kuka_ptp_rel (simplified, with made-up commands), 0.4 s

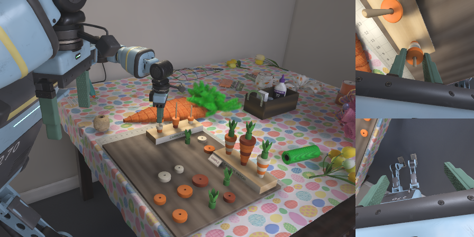R joints 158 43 -82 104 -51 115 -109, 378 -210 455, 0 0 -100, 0 -100 0, 110. L joints 125 83 -101 110 89 -84 28, 424 467 112, 0 -1 -100, 3 -100 1, 32. Torso joints 378. Base. Camera 610 -663 704, -9 88 -46, 99 12 5

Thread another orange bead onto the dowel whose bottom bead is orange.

L: PTP_REL {A1 -1.88, A2 -0.44, A3 -0.76, A4 -0.47, A5 -1.00, A6 2.26, A7 0.06}
L: GRIP(43.3)
